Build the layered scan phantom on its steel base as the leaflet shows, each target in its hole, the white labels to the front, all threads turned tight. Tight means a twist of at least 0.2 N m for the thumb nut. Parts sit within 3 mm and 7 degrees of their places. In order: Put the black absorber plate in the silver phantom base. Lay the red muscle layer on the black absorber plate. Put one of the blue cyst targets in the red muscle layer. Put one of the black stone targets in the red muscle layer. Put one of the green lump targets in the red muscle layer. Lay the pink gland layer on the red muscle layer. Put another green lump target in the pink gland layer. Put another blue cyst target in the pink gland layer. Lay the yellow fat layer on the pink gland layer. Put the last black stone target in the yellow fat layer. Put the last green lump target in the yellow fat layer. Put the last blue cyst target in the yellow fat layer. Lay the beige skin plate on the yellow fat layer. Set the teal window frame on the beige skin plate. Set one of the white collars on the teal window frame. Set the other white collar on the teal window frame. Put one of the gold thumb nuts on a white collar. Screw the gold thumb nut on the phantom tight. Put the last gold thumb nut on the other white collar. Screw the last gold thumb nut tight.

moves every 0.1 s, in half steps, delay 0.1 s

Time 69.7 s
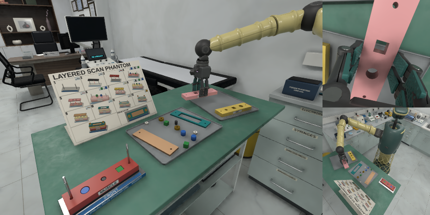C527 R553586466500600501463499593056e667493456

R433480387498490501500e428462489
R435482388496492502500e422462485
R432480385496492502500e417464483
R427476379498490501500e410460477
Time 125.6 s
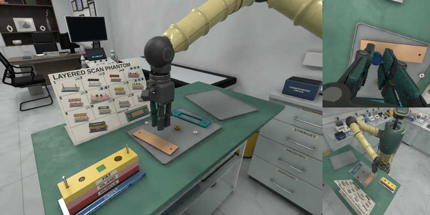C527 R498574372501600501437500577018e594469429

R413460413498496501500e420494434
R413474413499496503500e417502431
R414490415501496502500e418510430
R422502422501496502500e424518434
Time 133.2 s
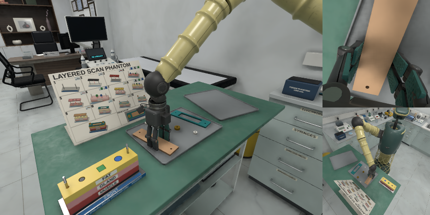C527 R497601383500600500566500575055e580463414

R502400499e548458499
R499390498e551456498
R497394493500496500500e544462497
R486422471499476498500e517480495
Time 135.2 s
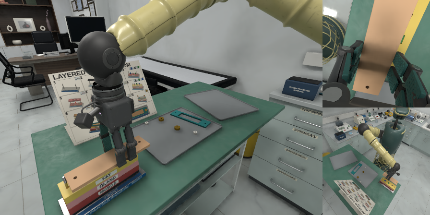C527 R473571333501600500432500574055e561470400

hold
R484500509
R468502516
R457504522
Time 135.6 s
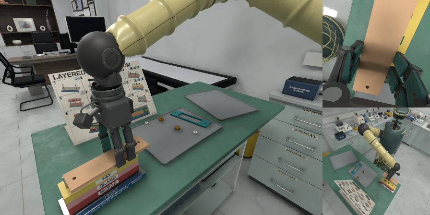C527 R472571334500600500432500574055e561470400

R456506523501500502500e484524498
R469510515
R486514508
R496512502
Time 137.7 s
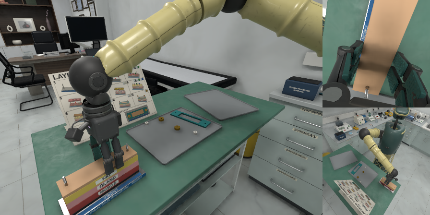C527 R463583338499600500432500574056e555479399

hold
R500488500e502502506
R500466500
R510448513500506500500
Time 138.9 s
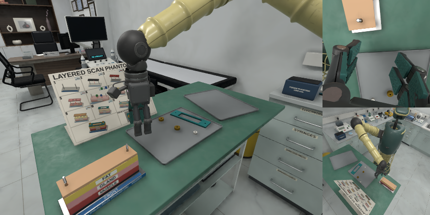C527 R485572367499600500471500596064e582465418

R575534601500546500500e577496548
R577534600500546500500e578496545
R577534600501544497500e576498542
R576534598501544497500e577502537
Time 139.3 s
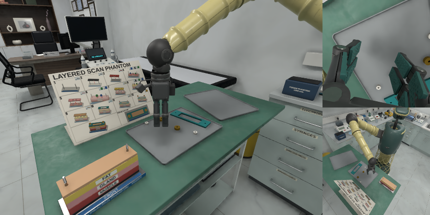C527 R502579389499600500505500600064e600464429

R576534598502544499500e578504536
R576532598502544499500e578506535
R575532596500542500500e574508532
R569530590500540500500e569510525
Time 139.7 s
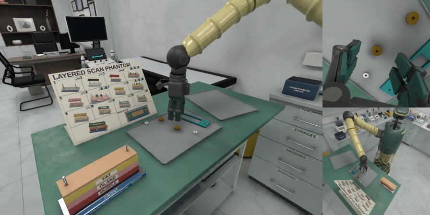C527 R519587410500600500537500593064e617465437

R561526578502536499500e559510521
R548522562502528499500e546508515
R537516547502522499500e533506510
R524510531501514497500
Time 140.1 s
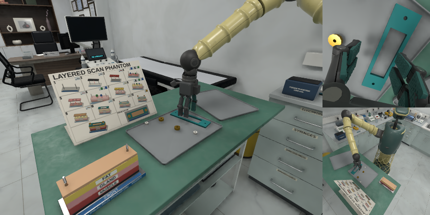C527 R532593427499600499560501580064e631468443

R510502513
R501500502
hold
hold
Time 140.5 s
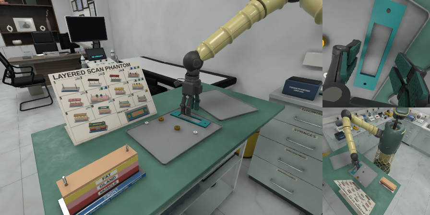C527 R536594431500600500565500576064e633468443

hold
R499510498500500500503
R497520499500502500505
R497530499
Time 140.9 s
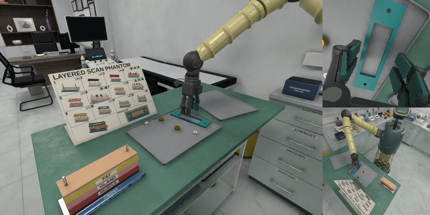C527 R536595431500600500565500576064e633469443

R497534499
R499530498e488514507
R499520498e494512507
R499510498
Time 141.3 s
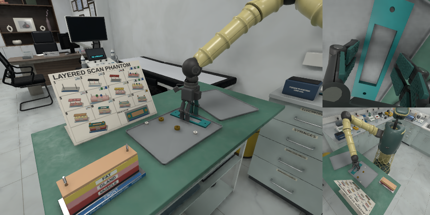C527 R535602431501600500566500575069e629471444

hold
hold
R500500500501500502474
R500500500
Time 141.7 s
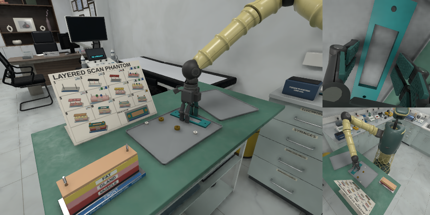C527 R535603431500600500566500575069e628472445

R500500500500500500500
hold
hold
hold
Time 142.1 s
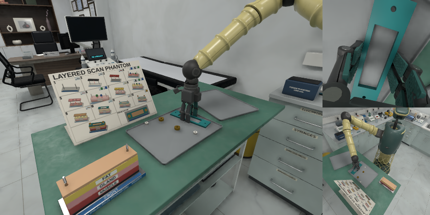C527 R535603431500600500566500575055e628472445

R499478498
R496456491500496500500
R480440463500486500500e501476487
R461438434500474500500e476476480
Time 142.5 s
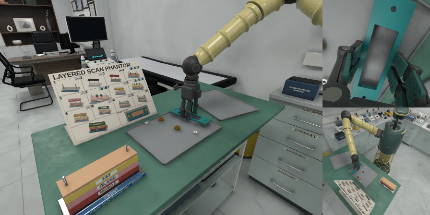C527 R534597430499600500564500577055e630469444

R444446413501464497500e452476473
R436456401499458498500e437482470
R436458395500456500500e433484470
R436458395498456501500e435486469
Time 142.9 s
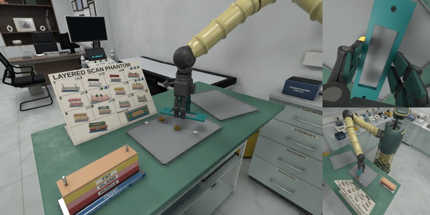C527 R522586411500600500541499591055e621464438

R436458395498456501500e433488465
R436460395500456500500e432492463
R435458397500456500500e432494462
R435460397498456501500e431496460
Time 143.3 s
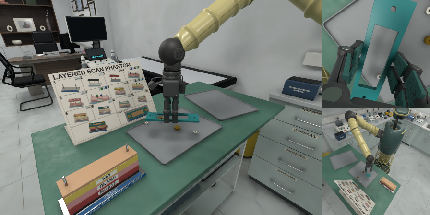C527 R508577388500600501508499600055e606461430

R436468395498456501500e426500458
R433478394500456500500e420506456
R432488390498454501500e416514451
R432498390498454501500e415520447
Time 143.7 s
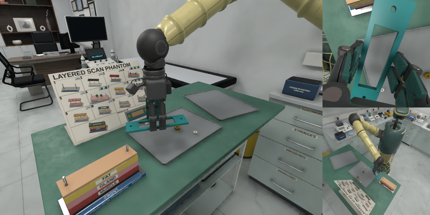C527 R494571366500600501475500597055e590461420

R436500395500456500500e417524448
R438502400500458500500e422526448
R446502412498464501500e434524452
R454502428499470503500e448522459
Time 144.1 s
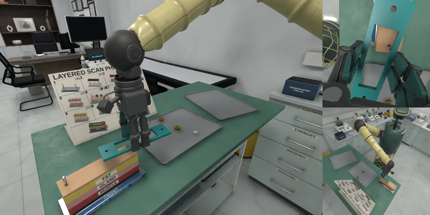C527 R480571344501600500445500584055e571466409

R467500447499476503500
R478500464499484503500
R488500481500492500500
hold
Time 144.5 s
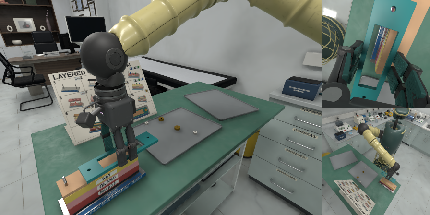C527 R473571333500600500433500574055e562470401

hold
hold
R485500500
R467502499
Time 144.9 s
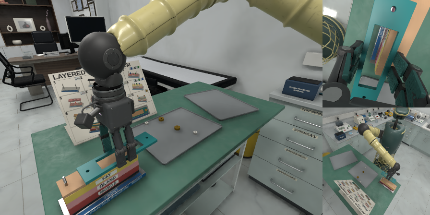C527 R473571333500600500432500574055e561470400

R452504501
R446504501e472528486
R451504501
R457506501
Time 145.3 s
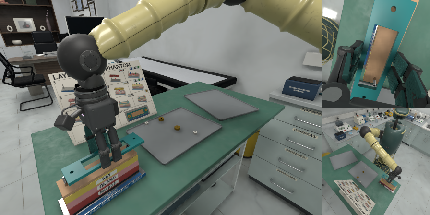C527 R463572333501600500432501574055e556474397

R474508500
R491512499
R500510500
R503508501
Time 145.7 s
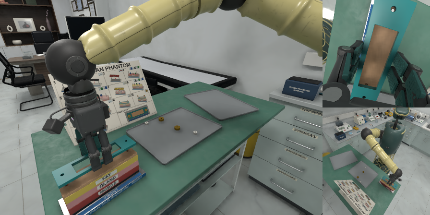C527 R458574334500600500432500574055e553477394

R500506500
hold
hold
hold
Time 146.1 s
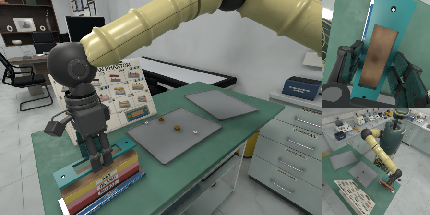C527 R458575334500600500432500574055e552478394

R502508499
R500520500
R500522500
R500518500
R502514499
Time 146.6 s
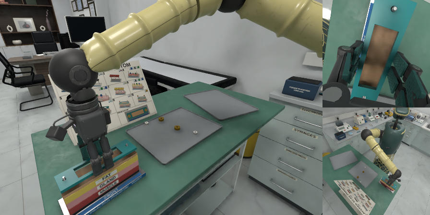C527 R458579334500600500432500574055e552479394

R502510499
hold
hold
hold
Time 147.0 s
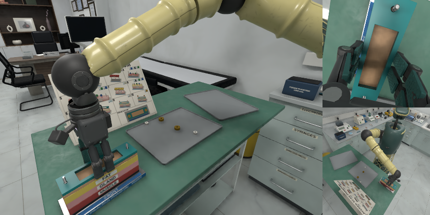C527 R458581334500600500432500574055e551480394

R500502500500500500512
hold
hold
hold
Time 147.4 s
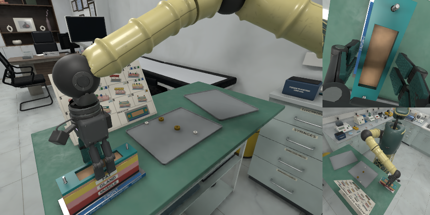C527 R458581334500600500432500574067e551480395

R501486497e503498503
R500466500e508490503
R514452513500500500492e523474514
R543450534e545462535
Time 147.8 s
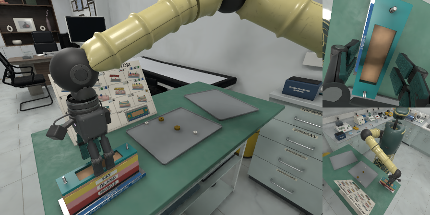C527 R458576334500600500432500574067e552479395

R570460557500500500484e566462559
R588482576e579470575
R596498583500500500485e586476579
R599504584e590482579
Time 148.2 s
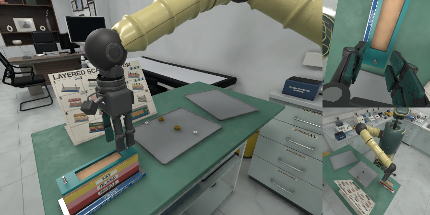C527 R474570347499600500432500574042e565471406

R600510582501500497494e590490575
R600522582e589498571
R595534581e585506568
R594542579e585512566
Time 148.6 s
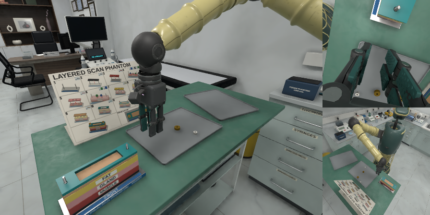C527 R495573364499600500432499574029e585469423

R594546578e585516562
R593546576e588520558
R590546575e591522555
R588544576e591524551
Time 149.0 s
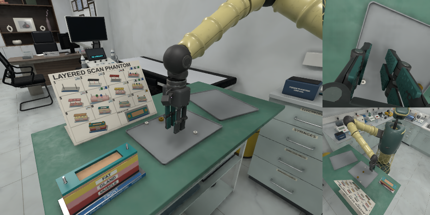C527 R515583381499600500432500574029e604472437

R582540570e586526544
R571534559e576524535
R556528546e561520526
R543520534
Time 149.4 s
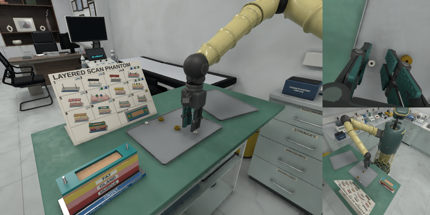C527 R532592395499600500432500574029e623478446

R526514521
R510506509
hold
hold
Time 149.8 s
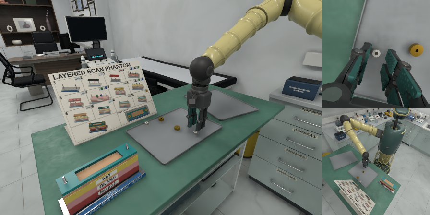C527 R537594399500600500432500574029e630480449

hold
R499518498
R499534498
R499540498e485520506
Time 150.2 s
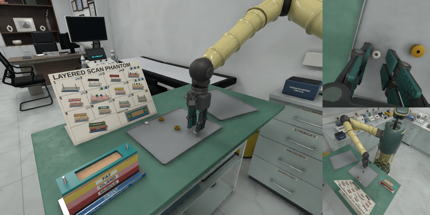C527 R537597399500600500432500574029e629480449

R499532498
R502518499
R500504500
hold
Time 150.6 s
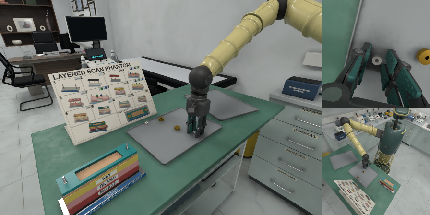C527 R537603399500600500432500574029e626484450

R499498498500500500471
hold
hold
hold
hold
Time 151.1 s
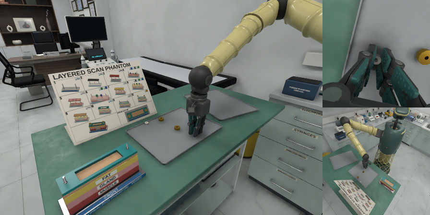C527 R537603399500600500432500574012e626483450

hold
R499480498
R493456494
R469442474e485472485
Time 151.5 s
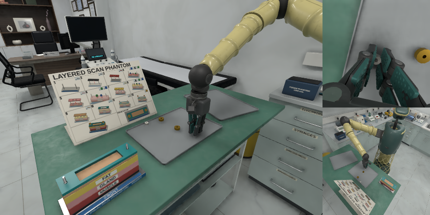C527 R537600399500600500432500574012e627483450

R443440452e450468474
R421446436e420466460
R410452425e409468454
R406456422e405474449
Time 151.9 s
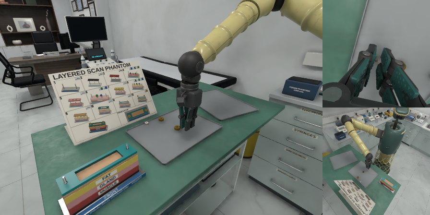C527 R524587388501600500432500574012e617476444

R407454424e408476448
R407456424e414482445
R406456422e417484442
R408458422e418488439
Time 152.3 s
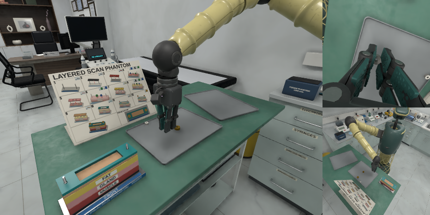C527 R503578372501600500432500574012e597470432

R406460422e419490437
R410474425e419500437
R414488430e424508439
R427496440499500503500e434512447
